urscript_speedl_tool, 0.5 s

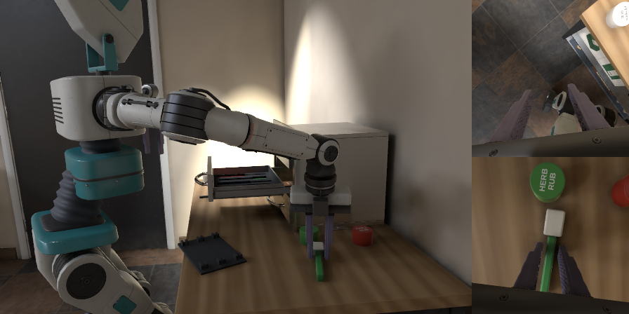R 183 392 756, 3 99 14, 98 0 -19, 28. L -367 258 1478, 0 100 0, 90 0 -44, 62. Base. Camera 417, -1 20 98, 100 4 0

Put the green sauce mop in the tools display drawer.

speedl(in_tool([0.006, -0.004, -0.025, 0.00, 0.00, 0.02]), a=5) # right
rq_move(239) # right
speedl(in_tool([0.000, 0.000, 0.000, 0.00, 0.00, 0.00]), a=5) # left
rq_move(131) # left
set_base([0.000, 0.000, 0.000])
